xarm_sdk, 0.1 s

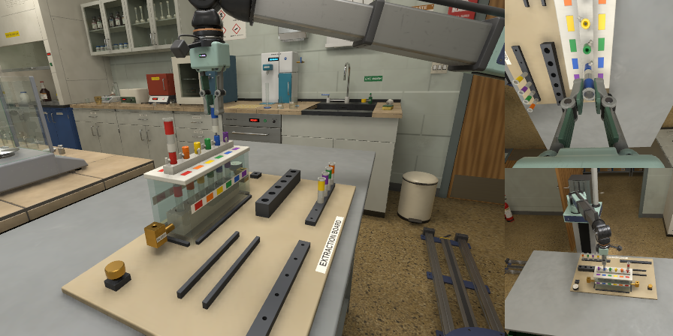R 826 364 1124, 0 0 -100, 100 1 0, 14. Base. Camera 457 888 1193, 44 -84 -32, -89 -45 -3
arm.set_servo_cartesian([825.6, 364.2, 1124.4, 179.8, 0.0, 90.4])
arm.set_gripper_position(127)
base.move(0.0, 0.0, 0.0)

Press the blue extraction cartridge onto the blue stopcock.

arm.set_servo_cartesian([825.6, 364.2, 1110.4, 179.8, 0.0, 90.4])
arm.set_gripper_position(0)
base.move(0.0, -0.2, 0.0)
